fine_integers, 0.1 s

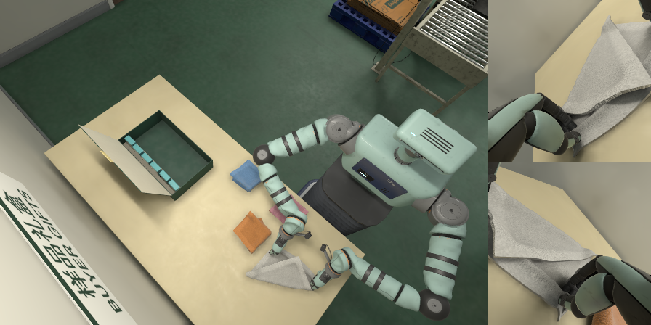R 498 -97 14, 1 0 -100, 100 9 1, 0, tips 12 34 103, 16 47 105, 4 46 103. L 481 100 13, 0 0 -100, -100 -8 0, 0, tips 12 -35 103, 15 -48 104, 4 -48 104. Base. Camera 766 -162 1257, -34 -23 -91, -69 72 7
49824,-9734,1361,21208,23133,80,0,1197,3447,10278,1571,4737,10463,364,4620,10348,48091,10040,1333,-23102,21261,-35,36,1199,-3486,10301,1489,-4774,10430,382,-4792,10380,0,0,0

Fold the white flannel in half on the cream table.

49866,-9815,1087,21215,23131,25,0,1654,5731,9185,1671,3037,9663,425,4126,10132,48098,10120,1001,-23125,21268,15,0,1602,-5766,9110,1652,-3178,9742,417,-4135,10085,-3,3,0
